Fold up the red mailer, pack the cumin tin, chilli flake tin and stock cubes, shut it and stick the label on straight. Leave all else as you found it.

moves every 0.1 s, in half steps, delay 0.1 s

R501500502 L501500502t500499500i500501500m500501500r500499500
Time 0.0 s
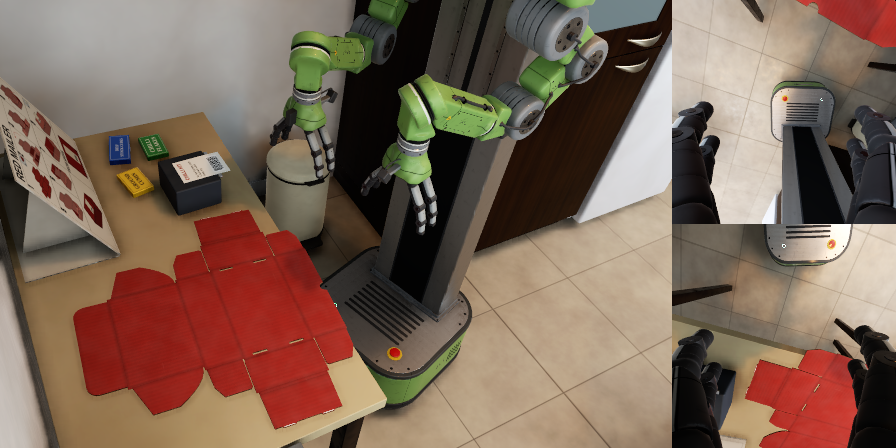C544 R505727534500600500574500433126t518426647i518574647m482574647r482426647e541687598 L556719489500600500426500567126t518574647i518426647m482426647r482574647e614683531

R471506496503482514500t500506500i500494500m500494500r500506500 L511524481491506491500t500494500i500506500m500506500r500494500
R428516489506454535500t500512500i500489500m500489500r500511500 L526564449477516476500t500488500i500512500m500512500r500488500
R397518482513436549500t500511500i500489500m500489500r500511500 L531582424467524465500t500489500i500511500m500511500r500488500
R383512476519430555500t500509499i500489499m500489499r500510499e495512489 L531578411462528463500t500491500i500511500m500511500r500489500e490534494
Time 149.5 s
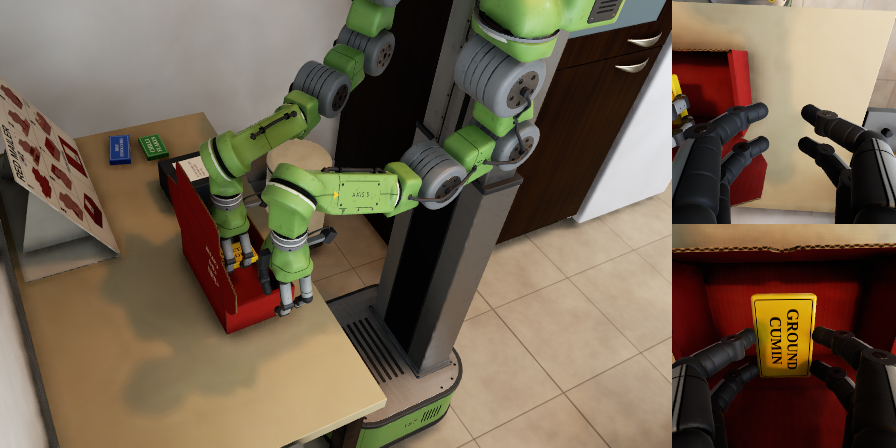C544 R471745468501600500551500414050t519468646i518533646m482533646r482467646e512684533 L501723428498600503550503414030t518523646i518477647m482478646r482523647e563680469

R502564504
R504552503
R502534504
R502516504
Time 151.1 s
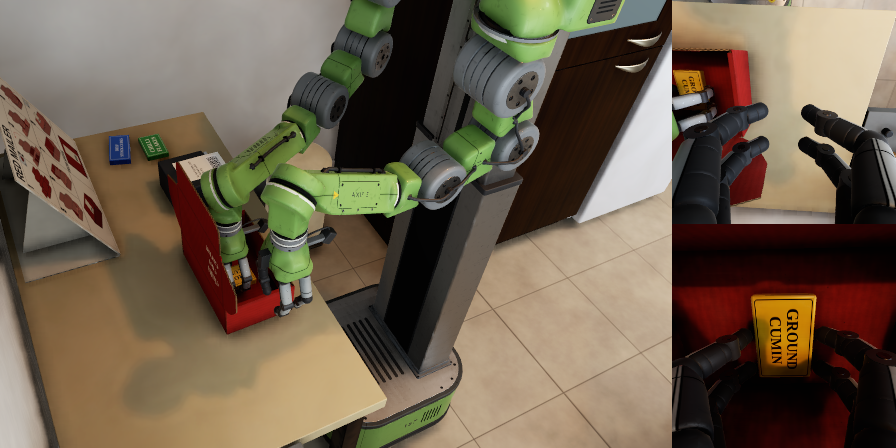C544 R471760468500600500551500414061t519462646i518539647m482538646r482462646e512690533 L501723428498600503550503414030t518523646i518477647m482478646r482523647e563680469

Rt500483500i500517500m500517500r500483500
Rt500487500i500513500m500513500r500486500
hold
hold
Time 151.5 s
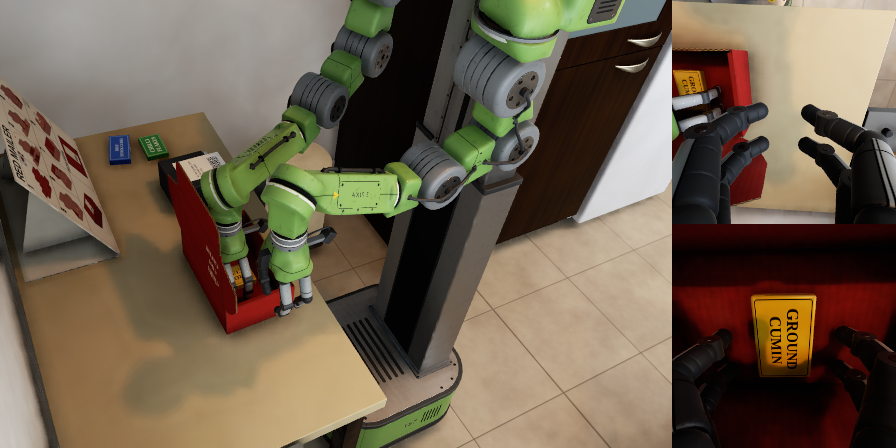C544 R471760468500600500551500414097t519443647i518556647m482556647r482444647e512690533 L501723428498600503550503414030t518523646i518477647m482478646r482523647e563680469

Rr500499500
Ri500501500m500501500
hold
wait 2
R501496502
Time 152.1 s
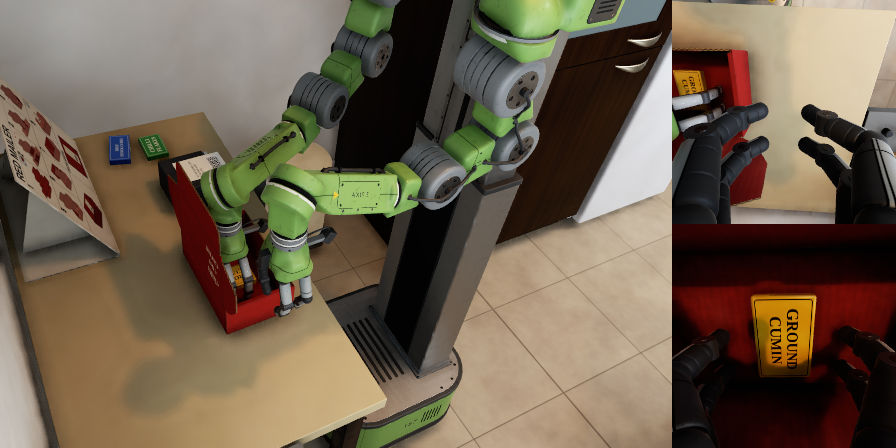C544 R471760468500600500551500414101t519442646i518558647m482558647r482442647e512690533 L501723428498600503550503414030t518523646i518477647m482478646r482523647e563680469

R501488502
R502472504
R507442505
R511414508
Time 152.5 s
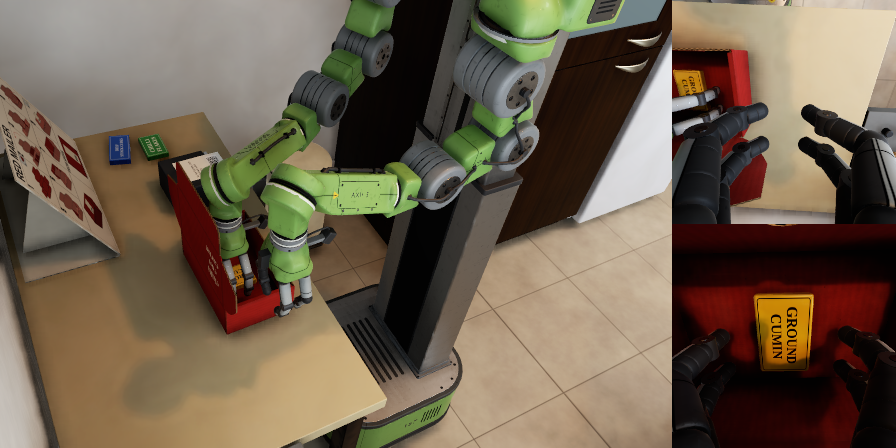C544 R471756468500600500551500414101t519442646i518558647m482558647r482442647e512689533 L501723428498600503550503414030t518523646i518477647m482478646r482523647e563680469

R513402509
R508408516
R479440553
R448476593
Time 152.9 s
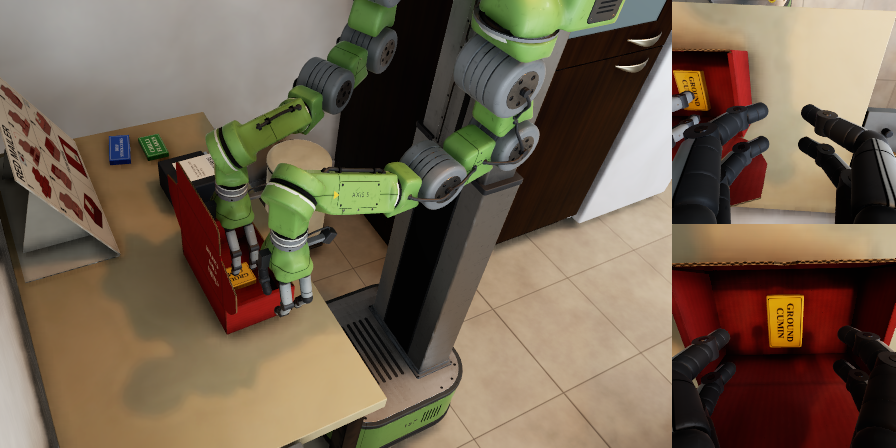C544 R473737470499600499552499414101t519442646i518558647m482558647r482442647e514682536 L501723428498600503550504414030t518523646i518477647m482478646r482523647e563680469

R432494614502500499500
R430498620
R432498619
R431496617
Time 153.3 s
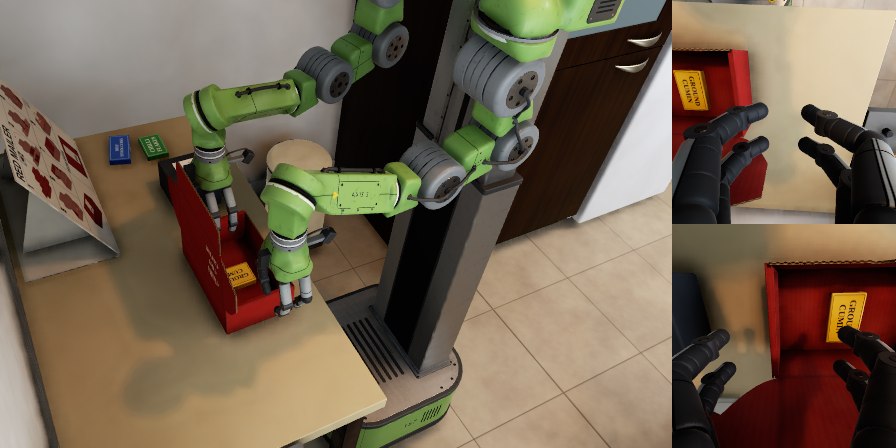C544 R459736494500600499552499414101t519442646i518558647m482558647r482442647e514683547 L501723428498600503550504414030t518523646i518477647m482478646r482523647e563680469

R432496614
R433498616
R431496617e476512528 Le497498499
R433496616
